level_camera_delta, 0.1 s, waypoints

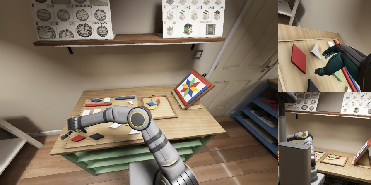R -366 584 326, 1 100 0, -55 1 84, 48, tips 13 9 105, 20 69 105, 5 69 105. Base. Camera 645, 0 64 77, 100 0 0

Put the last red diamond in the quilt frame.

R457510452500504501499t500500500i500499500m500499500 B500500500
